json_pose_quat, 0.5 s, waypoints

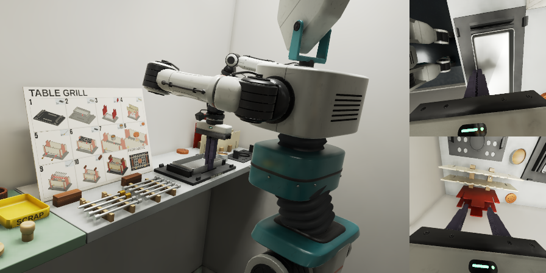R 669 -285 189, 27 5 -96, -20 98 0, 58. L 397 -6 32, 0 0 -100, 98 20 0, 2. Base. Camera -397 847 397, 68 -70 -21, -69 -71 12
{"right": {"position": [0.669, -0.285, 0.189], "rotation": [0.139, -0.098, 0.985, 0.012], "gripper": 0.058}, "left": {"position": [0.397, -0.006, 0.032], "rotation": [0.000, -0.632, -0.775, -0.001], "gripper": 0.002}, "base": [0.000, 0.000, 0.000]}

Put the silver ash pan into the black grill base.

{"right": {"position": [0.670, -0.286, 0.149], "rotation": [0.139, -0.102, 0.985, 0.013]}, "left": {"position": [0.398, -0.006, 0.035], "rotation": [0.000, -0.632, -0.775, -0.003], "gripper": 0.013}}
